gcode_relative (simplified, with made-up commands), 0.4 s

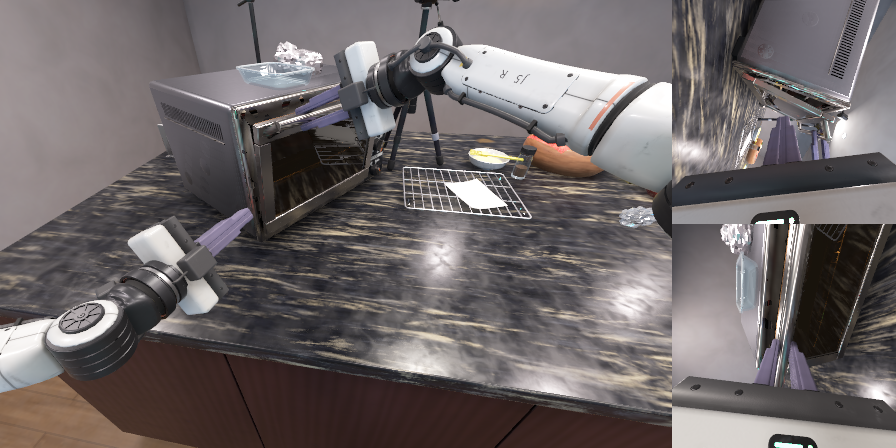R 696 159 313, 42 80 -42, -22 -36 -91, 18. L 536 242 185, 98 -17 -7, 14 45 88, 0. Camera 156 14 473, 79 13 -59, 16 -99 0

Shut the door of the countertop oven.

T1 G91 G1 X11.7 Y17.1 Z5.2 A0.7 B-0.5 C-0.4 S8.6
